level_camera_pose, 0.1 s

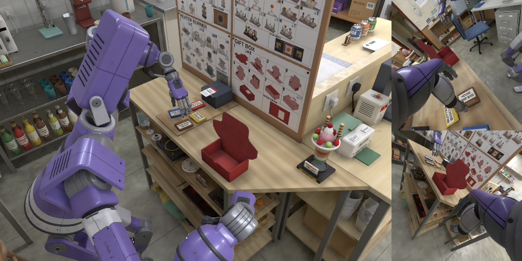R 83 813 534, 5 99 16, 26 -17 95, 25, tips 15 27 124, 24 67 126, 7 67 126, -10 40 66. L -127 837 1112, 1 100 0, -52 0 85, 76, tips 15 -1 125, 21 -92 126, 4 -93 125, -12 -93 121. Base. Camera 1800, -4 66 75, 100 6 0
R521703383505599516526483595025t500500500i500500500m500500500r500500500 L468709528501600500448500585076t500500500i500500500m500500500r500500500 B500500500

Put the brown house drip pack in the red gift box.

Rt500500501 L470721528500600500450500587076i500501500
